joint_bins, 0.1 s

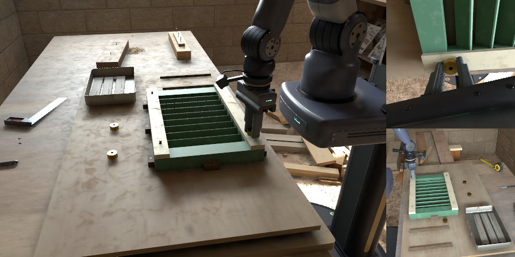R joints -23 31 126 0 22 10, 305 105 95, 0 0 -100, 23 -97 0, 23. Torso joints 519. Base. Camera 564 835 520, -13 -87 -48, -99 15 0

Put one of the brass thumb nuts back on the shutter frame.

130 128 128 132 128 166 0 128 128 128 128
